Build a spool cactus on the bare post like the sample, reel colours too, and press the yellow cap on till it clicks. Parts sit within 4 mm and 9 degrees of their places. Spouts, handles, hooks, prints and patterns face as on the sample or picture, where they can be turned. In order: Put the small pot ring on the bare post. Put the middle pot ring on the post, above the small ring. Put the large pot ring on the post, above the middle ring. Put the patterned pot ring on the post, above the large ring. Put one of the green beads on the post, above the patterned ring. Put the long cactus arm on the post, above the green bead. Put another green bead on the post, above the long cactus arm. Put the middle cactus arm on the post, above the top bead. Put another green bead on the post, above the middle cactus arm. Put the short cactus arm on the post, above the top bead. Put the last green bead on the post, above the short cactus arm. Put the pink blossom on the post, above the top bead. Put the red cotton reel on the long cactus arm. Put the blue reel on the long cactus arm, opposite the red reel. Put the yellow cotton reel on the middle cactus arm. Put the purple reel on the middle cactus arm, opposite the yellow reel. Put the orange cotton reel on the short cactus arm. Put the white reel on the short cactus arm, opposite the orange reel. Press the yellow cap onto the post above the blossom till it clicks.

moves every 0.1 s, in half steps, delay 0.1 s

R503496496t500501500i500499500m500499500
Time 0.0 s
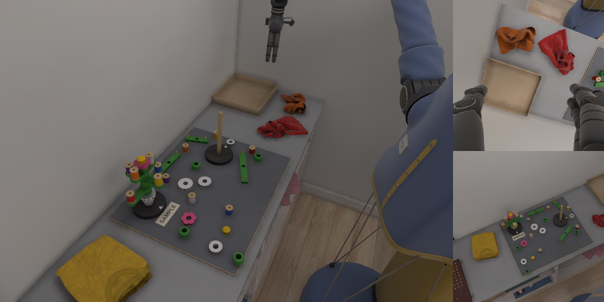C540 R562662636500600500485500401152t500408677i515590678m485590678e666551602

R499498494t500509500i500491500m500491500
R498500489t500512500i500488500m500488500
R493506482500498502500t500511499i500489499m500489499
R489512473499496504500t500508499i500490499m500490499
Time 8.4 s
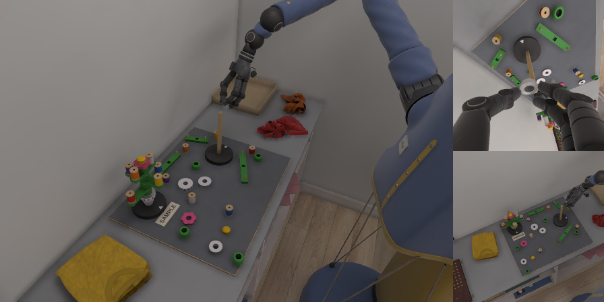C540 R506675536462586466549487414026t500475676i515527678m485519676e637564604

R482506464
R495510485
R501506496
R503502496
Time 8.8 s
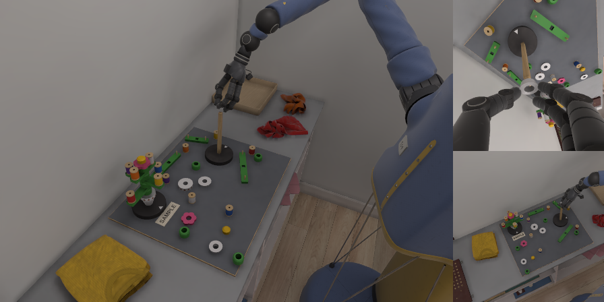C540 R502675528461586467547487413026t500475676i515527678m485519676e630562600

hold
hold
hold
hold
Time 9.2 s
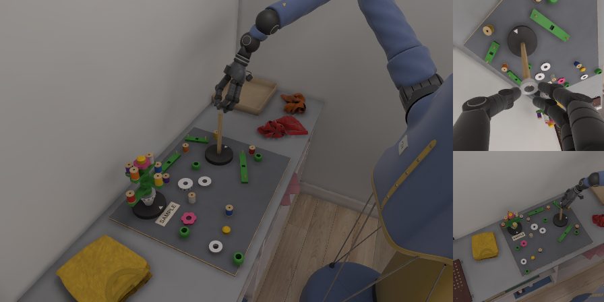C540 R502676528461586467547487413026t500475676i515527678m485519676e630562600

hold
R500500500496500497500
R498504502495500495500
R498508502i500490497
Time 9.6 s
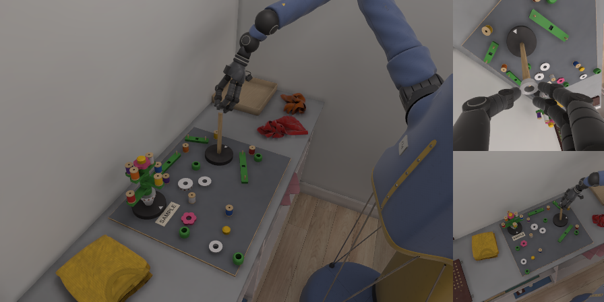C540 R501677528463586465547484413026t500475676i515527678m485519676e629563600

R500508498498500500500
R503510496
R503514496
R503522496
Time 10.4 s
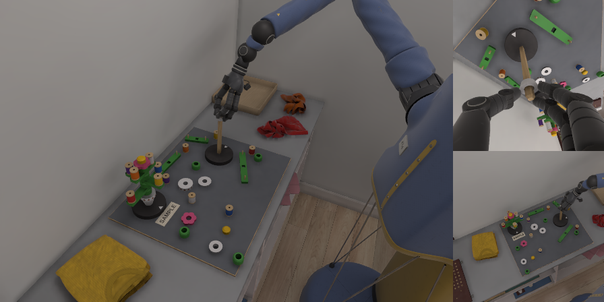C540 R501691528463586464547483413026t500474676i515527678m485519676e624570602

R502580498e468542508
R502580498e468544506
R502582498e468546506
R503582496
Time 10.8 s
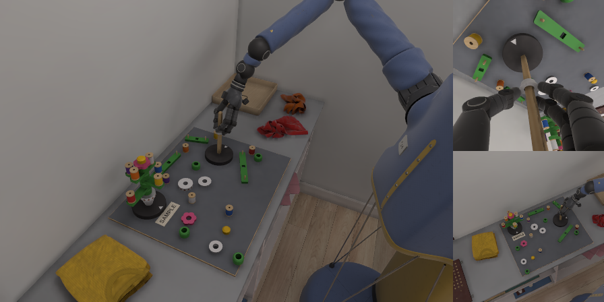C540 R501709528464586464547483413026t500474676i515527678m485519676e617578603

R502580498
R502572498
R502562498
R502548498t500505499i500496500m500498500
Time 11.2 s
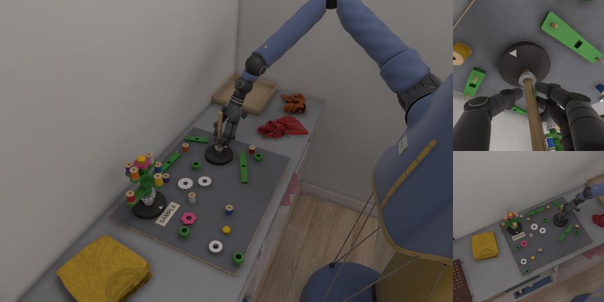C540 R501724528464586464547483413018t500479675i515519676m485519676e611584603

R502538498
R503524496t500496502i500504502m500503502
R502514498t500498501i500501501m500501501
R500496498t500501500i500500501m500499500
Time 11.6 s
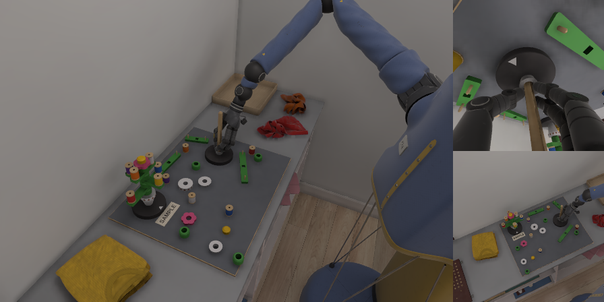C540 R501731528463586464547483413017t500479675i515517675m485520677e608588603

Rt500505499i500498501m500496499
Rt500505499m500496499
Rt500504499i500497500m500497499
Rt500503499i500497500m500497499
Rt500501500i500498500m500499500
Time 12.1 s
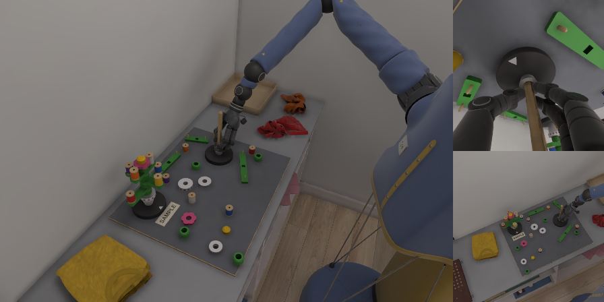C540 R501730528464586464547483413010t500484675i515517676m485516676e608588603

Rt500493501i500505501m500507501
Rt500484502i500515502m500516502
Rt500482502i500517502m500518502
Rt500487501i500516502
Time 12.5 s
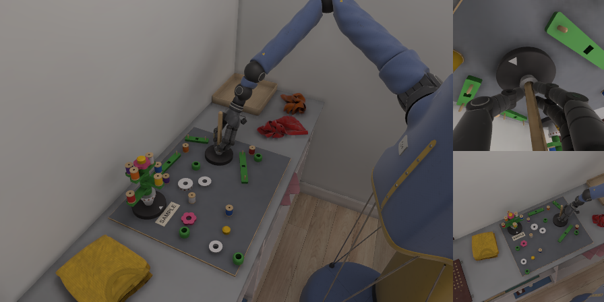C540 R501731528464586464547483413028t500474676i515524677m485525678e608588603

Ri500507500
hold
hold
hold
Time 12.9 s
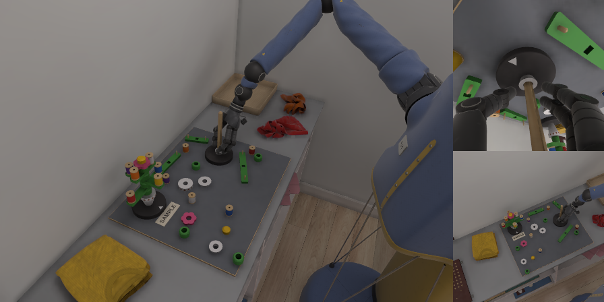C540 R501731528463586464547483413047t500465677i515534678m485533678e608588603

R502494498
R502492498
R502488498
hold
R500494498
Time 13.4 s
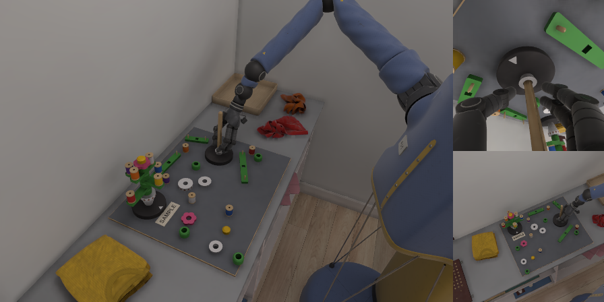C540 R501729528463586464547483413047t500465677i515534678m485533678e609587603

hold
hold
hold
R504484499t500495500i500505500m500505500
R508470499
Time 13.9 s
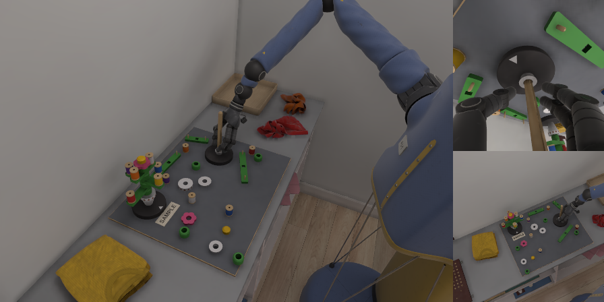C540 R501729528463586464547483413047t500465677i515534678m485533678e609587603

R520452502
R531436506
R549424511504502501500
R561420513508506499500
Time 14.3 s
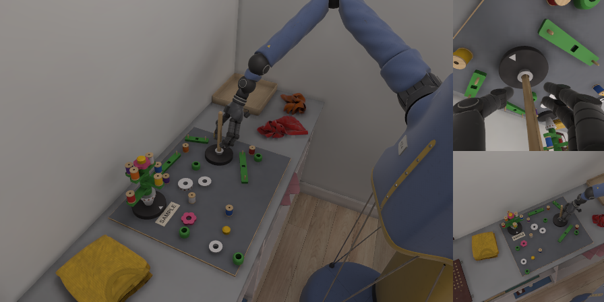C540 R505720529463586464547483413056t500460677i515539678m485538678e616583605

R564414508510506500500
R560408503511506498500
R557404500511506498500
R551402497511506498500
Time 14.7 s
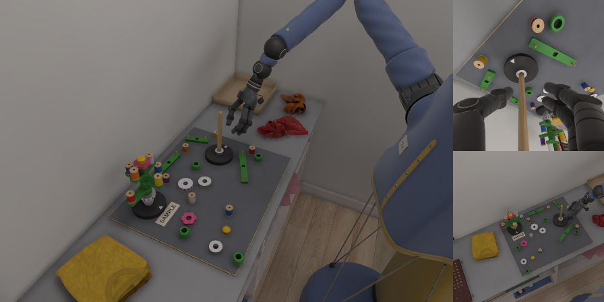C540 R519699532461588472542490410056t500460677i515539678m485538678e637570608

R551402497511506498500e564460496
R551404497511504498500e564462494
R551406499509504498500
R547410501509506498500
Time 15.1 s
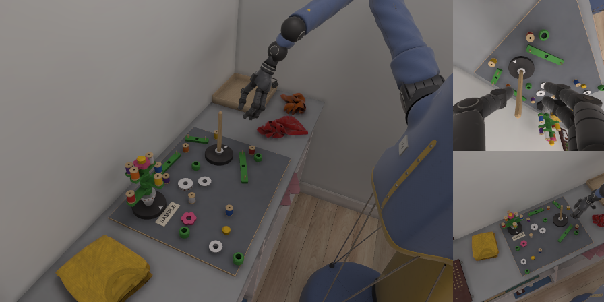C540 R529681532460589479539496408056t500460677i515539678m485538678e648563607

R535422498509504498500
R521436498506502499500
R511458498502502498500
R506474499
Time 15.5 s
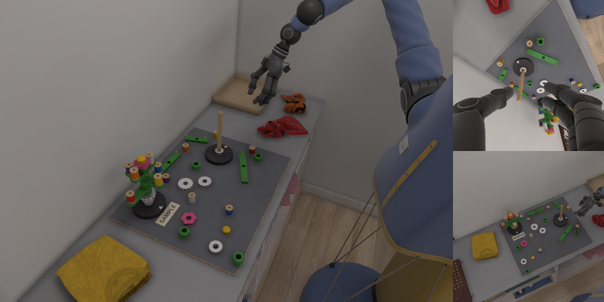C540 R536665533460590485536500407056t500460677i515539678m485538678e659556604

R502484498
hold
hold
hold
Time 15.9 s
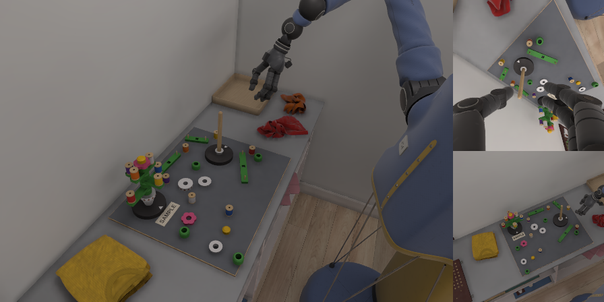C540 R537661533460590485536500407056t500460677i515539678m485538678e661554603

hold
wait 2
B500504500
B500515500
B500529500
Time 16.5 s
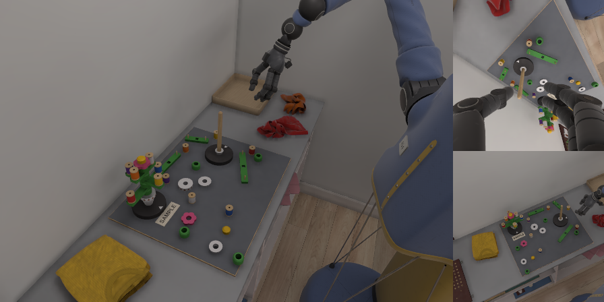C540 R537662531460590484536499407056t500460677i515539678m485538678e660554600

B500542500
B500552501
B500556501
B500556500
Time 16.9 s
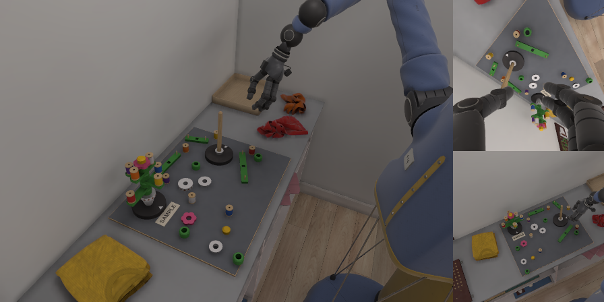C540 R534661512460591485536500407056t500460677i515539678m485538678e657553585

R503498505 B500549500
B500538501
B500524501
hold
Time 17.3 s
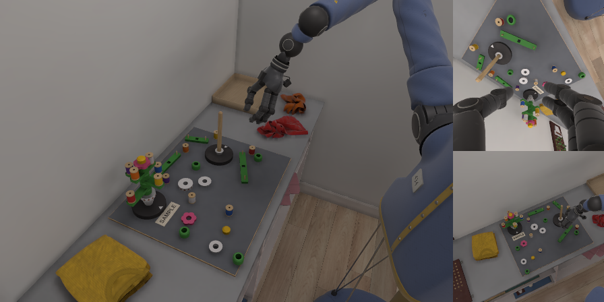C540 R530661492460591485536500407056t500460677i515539678m485538678e654555563

hold
hold
hold
hold
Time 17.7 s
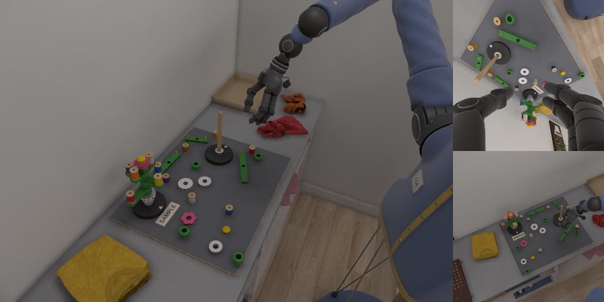C540 R531662493460590484536500407056t500460677i515539678m485538678e654555563

R501496492
R502498498
R504498503
R503496505
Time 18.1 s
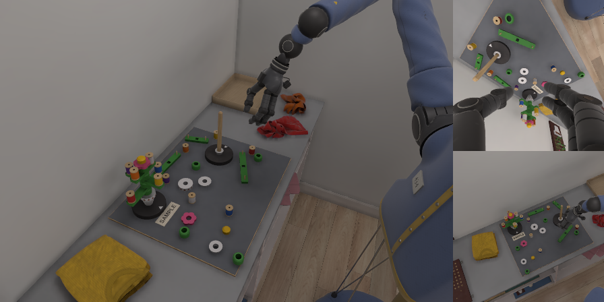C540 R531661493460590485536500407056t500460677i515539678m485538678e654554563

R503496505500502500500
R503496505500504502500
R503496505
R505496507500502502500e515510507
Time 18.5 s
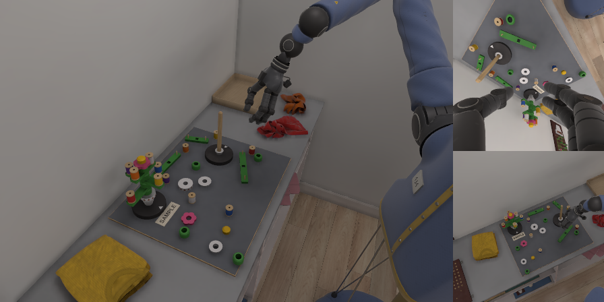C540 R531661494459590485534500406056t500460677i515539678m485538678e655555564

R506496511498504500500e517508507
R508496512498504500500e517512509
R508496514500504502500e518514512
R507496516500506502500e520516512
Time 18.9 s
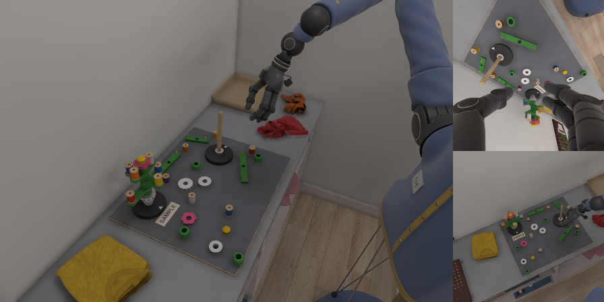C540 R532661498458590485532499405056t500460677i515539678m485538678e659556565

R507496516498506502500e522516512
R509496518498506502500e522518512
R509496518500506502500e524518515
R509498518500506502500e524520515
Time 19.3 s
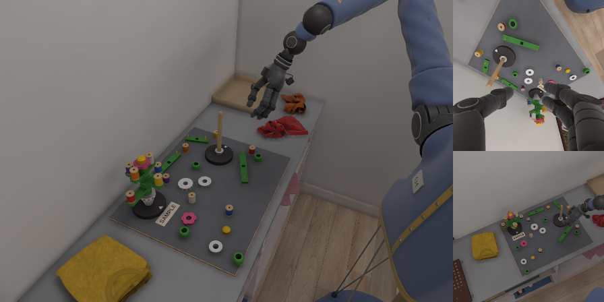C540 R533661502457589485528498404056t500460677i515539678m485538678e663558566

R509498520498506502500e528522515
R510498522497508504500e530524514
R512498523497508504500e532524514
R512500521498508502500e530526516
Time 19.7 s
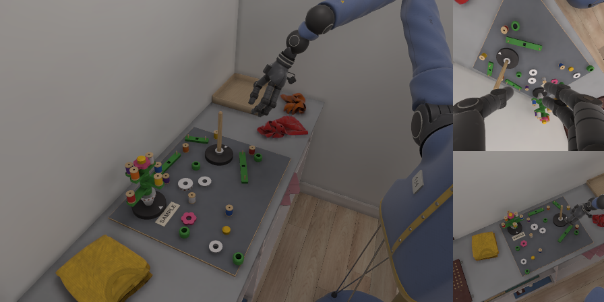C540 R535661507454588486523496403056t500460677i515539678m485538678e668562569

R512500521496508501500e528528515
R512502521496508501500e530530516
R512502521495508503500e532532516
R512504521495508503500e532534516
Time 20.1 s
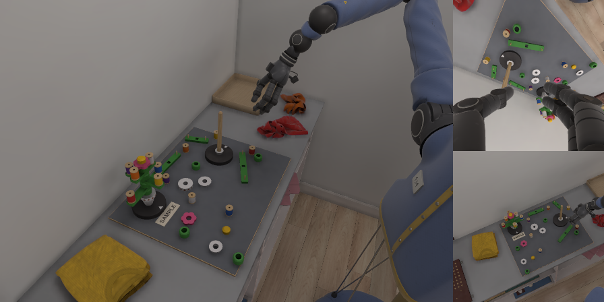C540 R537662512452587485517493402056t500460677i515539678m485538678e674566571

R512504521495508503500e530534516
R513506519496508501500e527538517
R511508516496508501500e525540517
R511508516495508503500e530542516
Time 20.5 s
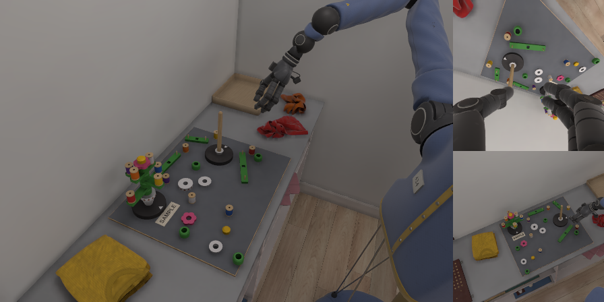C540 R540664518449585485511489401056t500460677i515539678m485538678e682574575

R512510514493508503500e530544516
R512510512493508503500e527548517
R510512512493508503500e525548517
R510512510494506501500
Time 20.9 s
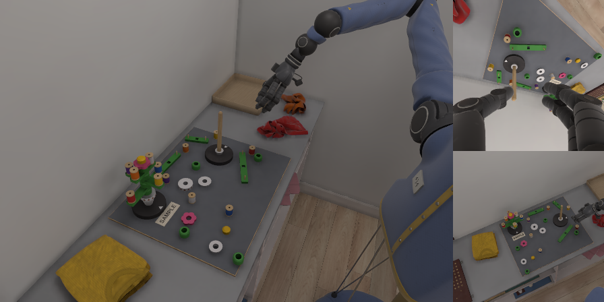C540 R542667521447583483505484402056t500460677i515539678m485538678e687583578

R509514508494506501500
R508516503491506502500
R506518501491506502500
R504518499491506502500e512554512
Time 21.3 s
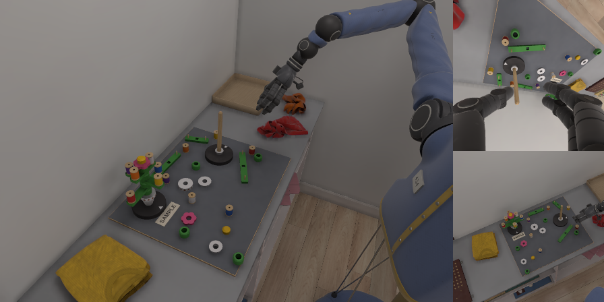C540 R543670523445581481502478402056t500460677i515539678m485538678e690590580

R503518496492506501500e510556514
R501518492492504501500e508556514
R500518490493504503500e506552511
R499520486493504503500e504552511
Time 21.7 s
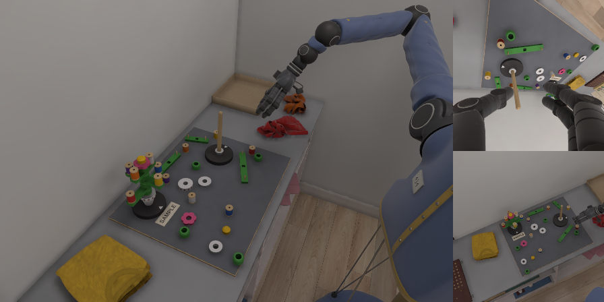C540 R543675522443579477498471404056t500460677i515539678m485538678e692604584

R497520483492502501500e500548510
R495520481492502501500e497544508
R494520477492502501500e495542507
R493518472492502501500e491540506
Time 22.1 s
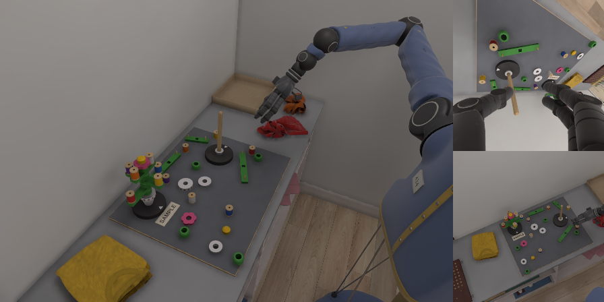C540 R542680519442577474497466406056t500460677i515539678m485538678e691613585

R491518470492500501500e489538506
R490518468492498501500e487538506
R488516467492498501500e485536505
R488516463494498501500e482538507
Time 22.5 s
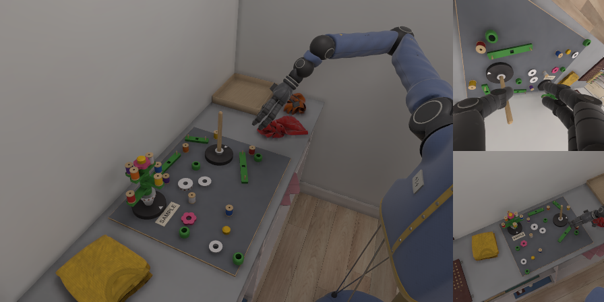C540 R540685512442575468498459409056t500460677i515539678m485538678e686626588

R487514461494498501500
R488514457494498501500
R486514455494496501500
R486512455494496499500
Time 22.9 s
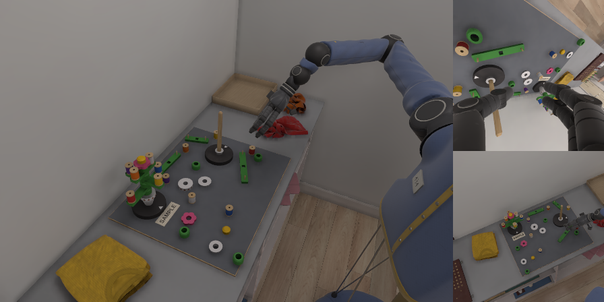C540 R537688504442573464499455411056t500460677i515539678m485538678e681633588

R484510452494496499500
R485508450496496501500e467516502
R485508448498494502500e465506502
R486506446498494500500e459510501
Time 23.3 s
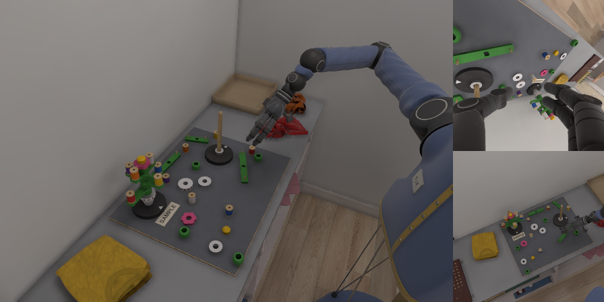C540 R533691494443572459502452412056t500460677i515539678m485538678e671641589

R485508438496492499500e451516499
R484504442498492500500e457510500
R487504447498492500500e462508499
R489500449500492500500e458510496
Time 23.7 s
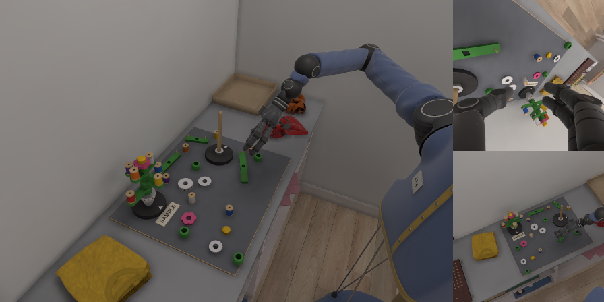C540 R530693482446571455507450414056t500460677i515539678m485538678e659645588

R489500447500494500500e458508496
R489502447500494500500e454502494
R491502450502492500500e460498497
R493500450502492500500e458494494
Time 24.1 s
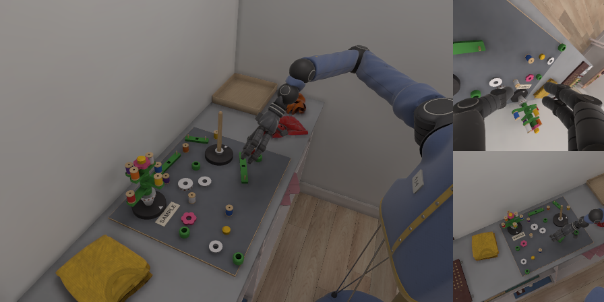C540 R528694471449571452511451414056t500460677i515539678m485538678e648645587

R495498452502492500500e459494492
R495498452504492501500e457492492
R497500453504492499500e455490492
R496498457504492499500e459484492
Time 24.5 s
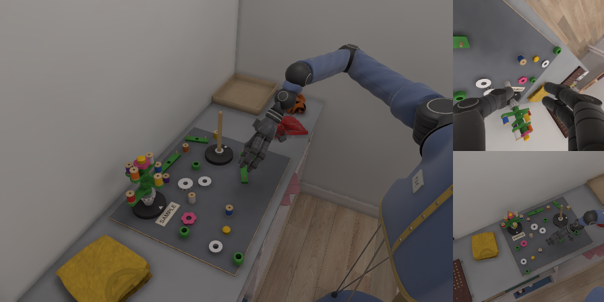C540 R526694461452573451516453414056t500460677i515539678m485538678e636644585

R495498460506494501500e463482493
R497498461506494501500e459480488
R499498461506492499500e461480491
R498498465506492499500e463480489
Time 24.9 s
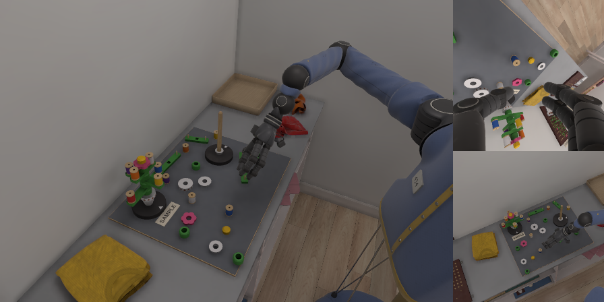C540 R525694454454574451520456413056t500460677i515539678m485538678e628640583

R500498469506494501500e468480488
R500494469508494501500e467472490
R501500472508494499500
R501498474508496499500
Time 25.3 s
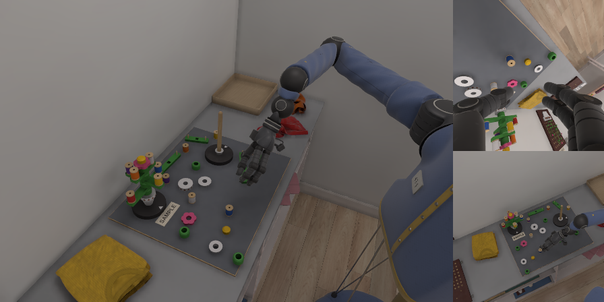C540 R525695447456577453526461412056t500460677i515539678m485538678e617634579

R500500478508496501500
R500498480508494501500
R501498482508496501500e483440491
R501498482508496501500e484428489
